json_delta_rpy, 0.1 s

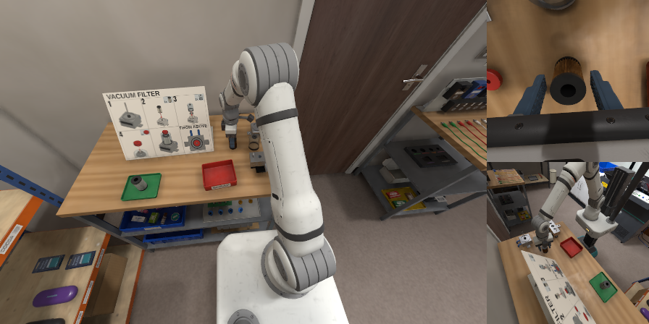R 608 142 44, 0 0 -100, -99 10 0, 56. Camera -2 143 657, 61 -5 -79, -9 -100 0

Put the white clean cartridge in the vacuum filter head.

{"arm": {"position": {"x": 0.1, "y": 0.0, "z": 1.3}}}
